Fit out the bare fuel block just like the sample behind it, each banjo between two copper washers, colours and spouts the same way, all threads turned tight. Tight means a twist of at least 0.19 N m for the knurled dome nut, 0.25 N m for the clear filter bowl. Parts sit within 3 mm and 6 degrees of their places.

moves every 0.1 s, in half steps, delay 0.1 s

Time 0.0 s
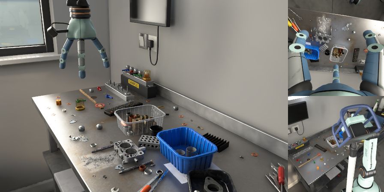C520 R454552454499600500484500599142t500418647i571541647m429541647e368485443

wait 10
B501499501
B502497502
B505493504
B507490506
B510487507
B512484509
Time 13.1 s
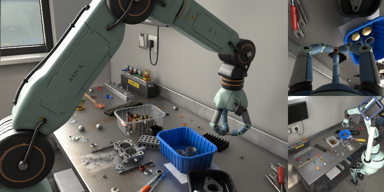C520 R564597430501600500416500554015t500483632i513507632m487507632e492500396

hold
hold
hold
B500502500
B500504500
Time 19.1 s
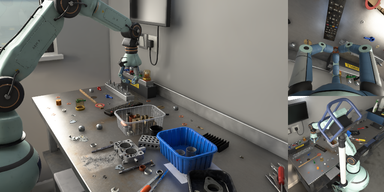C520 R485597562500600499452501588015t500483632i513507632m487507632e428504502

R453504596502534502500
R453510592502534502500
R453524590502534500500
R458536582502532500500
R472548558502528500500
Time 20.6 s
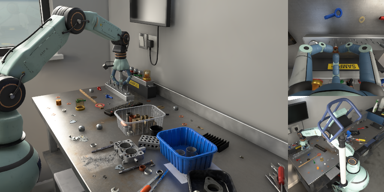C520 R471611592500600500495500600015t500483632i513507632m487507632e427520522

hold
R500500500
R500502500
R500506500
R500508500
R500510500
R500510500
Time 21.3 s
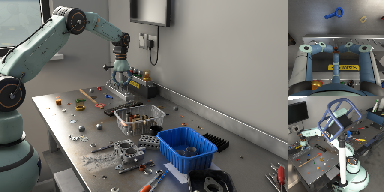C520 R471612592500600500495500600015t500483632i513507632m487507632e427520523

R500510500
R500510500
R500510500
R500510500t500503499m505499498
R500510500
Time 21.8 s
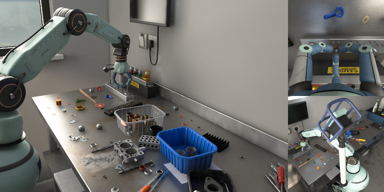C520 R471615592500600500495500600015t500483632i513507632m487507632e428521523

R500510500
R500506500
hold
hold
R500502500t500501500i498498499m502499499
Rt500501500i499500500m501500500
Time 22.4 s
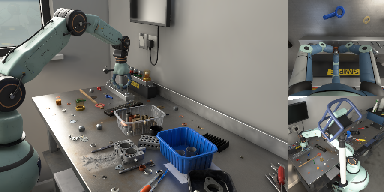C520 R471616592500600500495500600015t500484632i513508632m487507633e428522523

Rt500498500i502501500m498501500
Rt500496500i503502500m497502500
hold
R500500500
Rt500497501i503502501
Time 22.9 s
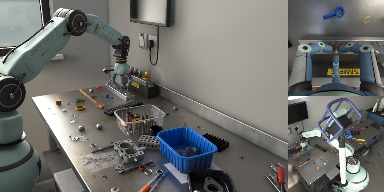C520 R471616592500600500495500600019t500482631i514509632m484509633e428522523

Rt500496501i504502501m498501500
hold
Rt500497501
Rt500498501i503501501
hold
Ri502501501
hold
R500496500t500496501i504503501m497502500
R502468498500502500500
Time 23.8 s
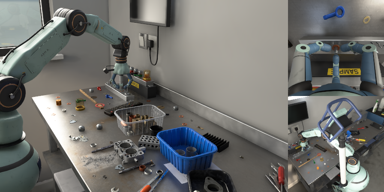C520 R471616592500600500495500600027t500478632i519511632m482510633e428522523

R507434493500506500500t500498500i502502500
R527426472500510500500t500501500i500500499
R549434451500512500500
R566456436500514500500i499499500
R575476429500514500500
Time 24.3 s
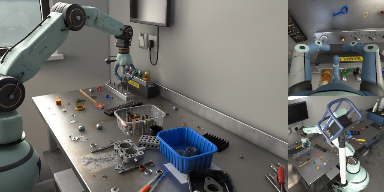C520 R477601586500600500502500600033t500475633i521513632m480512633e428516518

R577490427500514500500
R578496425498514500500
R580500421498514500500
R580500421500514500500
R578500423500514500500
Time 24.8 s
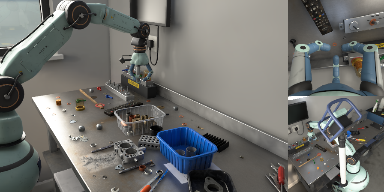C520 R498598566500600500515500599032t500476633i521512633m480512633e436514508

R578500425498514500500
R578500425498514498500
R578502425500516498500
R580502423500516500500
R577508427500514500500
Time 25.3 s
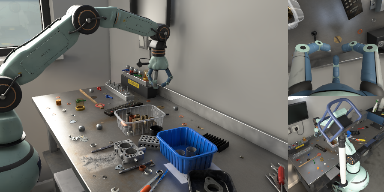C520 R519598545500600500529500596032t500476633i521512633m480512633e447519500

R575524427498514498500
R569540432498514498500
R560562446500514500500
R546580458500514500500
R524582476500510498500
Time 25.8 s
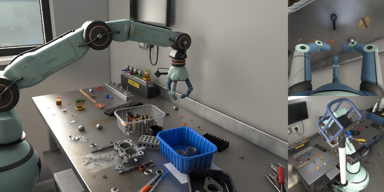C520 R539607526499600500542500591032t500476633i521512633m479512633e460533493

R509568491500508498500
R502538500
hold
hold
hold
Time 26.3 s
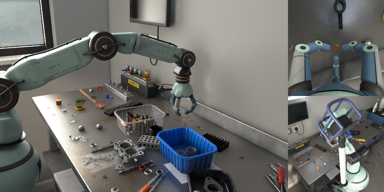C520 R542621523499600500547500588032t500476633i521512633m479512633e463540493

hold
R502518500
R504532500
R504524500
hold
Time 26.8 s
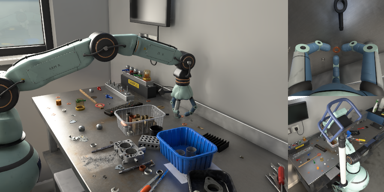C520 R543625523500600500547500588032t500476633i521512633m479512633e464541493

hold
Rt500504500i496497500m504497500
hold
R500502502t500504500
Rt500503500i496498500m504498500
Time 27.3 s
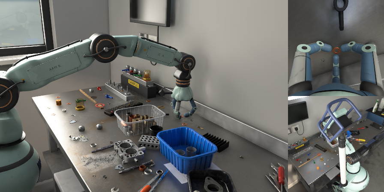C520 R543625523500600500547500588024t500479632i518510632m483510632e464542493

R500502500t500503500i496498500m504498500
Rt500503500i496498500m504498500
Rt500503500i496498500m504498500
Rt500504500i496498500m504498500
Rt500501500i498499500m502499500
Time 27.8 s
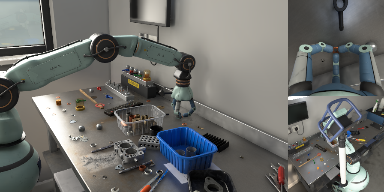C520 R543625523500600500547500588015t500483632i513507632m487507632e464542493

R500504500t500501499i498499498m503499498
Rt500502498i495497496m505497496
hold
R500502500
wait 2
R500492500
R500480500
R500456500
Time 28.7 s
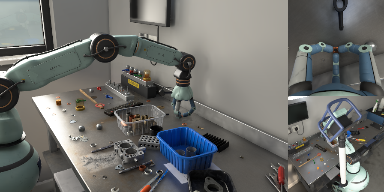C520 R543624523500600500547500588014t500483632i513507632m487507632e464542493

R496434504500496500500
R485416515500492500500
R471412529500490500500
R453422546500488500500
R440444560500486500500
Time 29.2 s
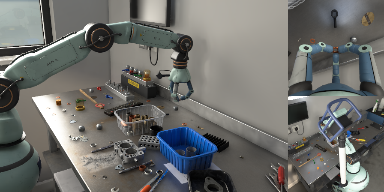C520 R538604528500600500542499591014t500483632i513507632m487507632e460533493

R431468570500488502500
R426482575500488502500
R426492575500488500500
R424498575500488500500
R424500575500488502500
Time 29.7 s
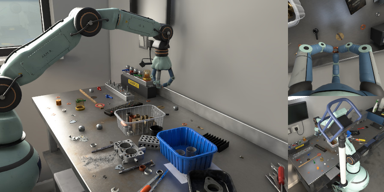C520 R519597548501600500531500595014t500483632i513507632m487507632e447520500

R424500575500488502500
R426500575500488500500
R426500575500488500500
R424500577502486502500
R424500577502486502500
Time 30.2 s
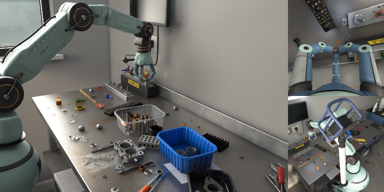C520 R498597569500600500519500598014t500483632i513507632m487507632e437516509

R424500575500488500500
R424502577500488500500
R426506575500488502500
R426510575502488502500
R427524573502488500500
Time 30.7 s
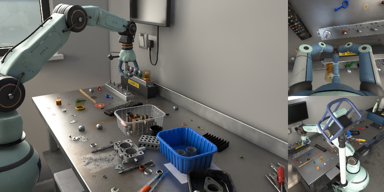C520 R477598590500600499507501600014t500483632i513507632m487507632e429518519

R435536566500488500500
R453550548500490500500
R475554526502492500500
R489534511
hold
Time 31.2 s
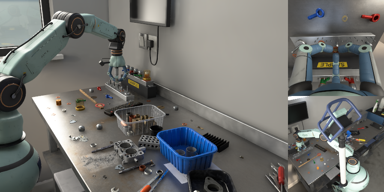C520 R464610603500600500498500600014t500483632i513507632m487507632e424525528

hold
hold
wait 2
R500502500
R500508500
R500510500
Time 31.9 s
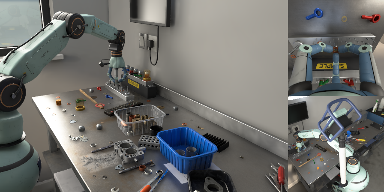C520 R464610603500600500498500600014t500483632i513507632m487507632e424525528

R502510500
R500510500
R500510500
R500510500
R500512500i496498497
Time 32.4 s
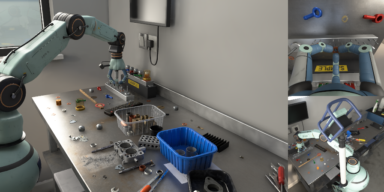C520 R464613603500600500498500600015t500483632i513507632m487507632e425526529

R500516500
R500496500
hold
hold
hold
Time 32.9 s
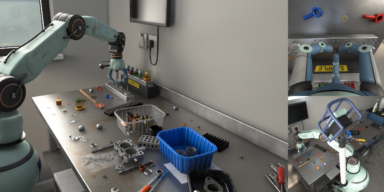C520 R464613603500600500498500600014t500483632i513507632m487507632e425527529

R500502500
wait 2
R500504498
hold
R498506498t500503498i496498498m504498498
hold
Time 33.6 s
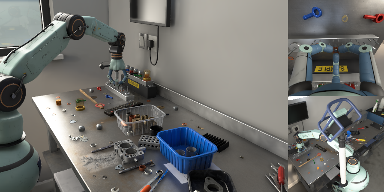C520 R464613603500600500498500600014t500483632i513507632m487507632e425527529

R500504500
hold
R500504500
R500504500
R500506500
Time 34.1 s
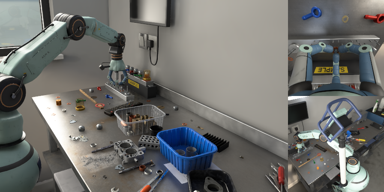C520 R464614603500600500498500600014t500484632i513507632m487507632e425527529

R500506500
R500506500
R500506500
R500506500
R500506500
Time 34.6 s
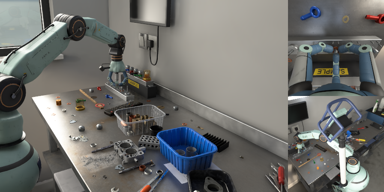C520 R464616603500600500498500600014t500484632i513507632m488507632e425528529

R500506500
hold
R500508500
R500506500
R498504500
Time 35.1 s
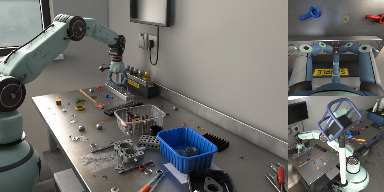C520 R464616603500600500498500600015t500483632i513507632m487507632e425528529

hold
R500502500
R502500502
hold
R500500500
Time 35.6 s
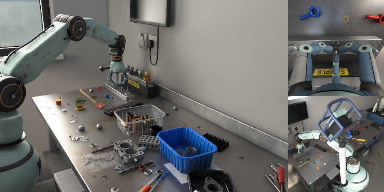C520 R464616603500600500498500600014t500483632i513507632m487507632e425528530

R500498496
R502500496
R502504498
R500506498t500502499i495497497m504497497
R500508498
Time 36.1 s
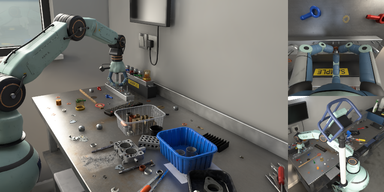C520 R464616603500600500498500600014t500484632i513508632m488508632e425528529

hold
R502506498
R500504496
R498504496
R498502498
R498500498
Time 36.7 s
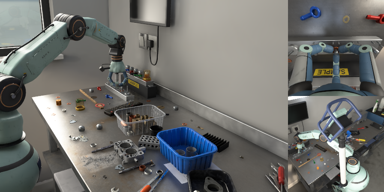C520 R464616603500600501498499600015t500484632i513508632m487508632e425527529

R498502498
R500504498
R500506500
hold
R500508500
R498506500
R496504502
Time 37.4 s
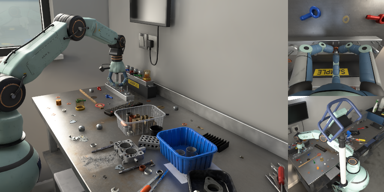C520 R464616603500600500498500600015t500484632i513508632m487508632e425528529

hold
R498502504
R500500504
hold
R500500502
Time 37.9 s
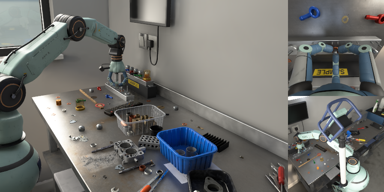C520 R464616603500600500498500600014t500483632i512507632m487507632e425528530

R502500502
R502502502
R502504502
R502506502
hold
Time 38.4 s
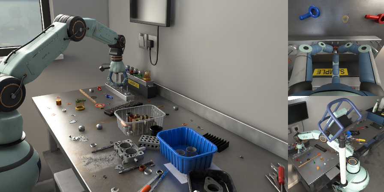C520 R464616604500600500498500600014t500483632i512507632m487507632e425528530

hold
R502508500
Ri497499498m506498497
R500506500
hold
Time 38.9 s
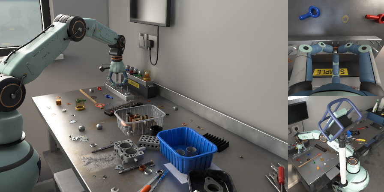C520 R464616603500600500498500600015t500483632i512507632m487507632e425528530

R502506500
R506502501
hold
R504502498
R504500496
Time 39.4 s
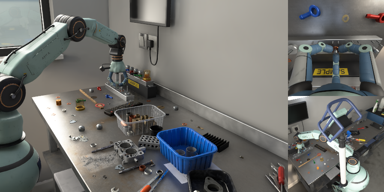C520 R464616603500600500498500600014t500483632i513507632m488507632e425528530

R504502496
R502504498
Rt500502499i495497497m503497497
R502506500
R502508500
hold
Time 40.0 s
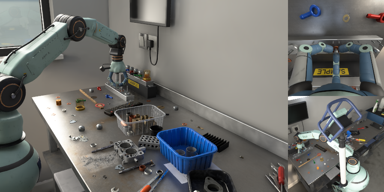C520 R465616603500600500498500600014t500483632i514508632m489507632e425528530

R500508500
hold
R502506498
R501504494
hold
R498502496
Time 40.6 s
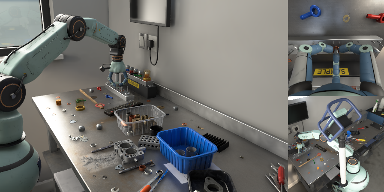C520 R465616603500600501498499600015t500484632i514508632m489507632e425528529

R498500496
R500502496i495496497
R500506498t500501500
hold
R500508498
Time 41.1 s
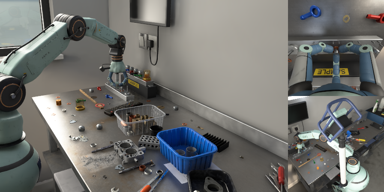C520 R464616603500600501498499600015t500484632i514508632m488508632e425528529

hold
R496506496
R497504494
R497504494
R494502495
R496502498
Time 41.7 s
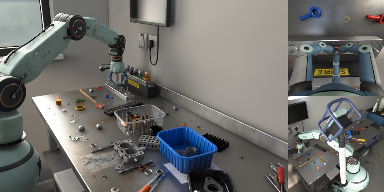C520 R464616603500600501498499600015t500484632i513508632m487508632e425527529

R500504500
R500506500
hold
R500508498
R498506498
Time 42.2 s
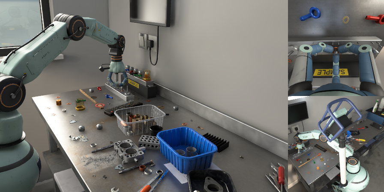C520 R464616603500600500498500600015t500484632i513507632m486508633e425527529

R496504500
R498504500
hold
R498506500
R500508500
hold
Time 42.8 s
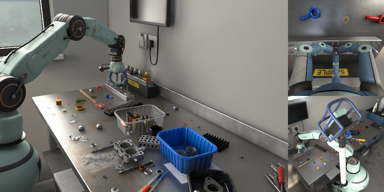C520 R464616603500600500498500600015t500484632i512507632m486507633e425527529

R496506500i496499498m506497496
R498504502
R500506502
hold
R500508500
hold
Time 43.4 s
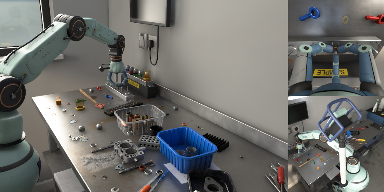C520 R464616603500600500498500600015t500483632i512506631m486507633e425528530

R500506500
R498504504
R500504502
Ri497500499m507497495
R500506500
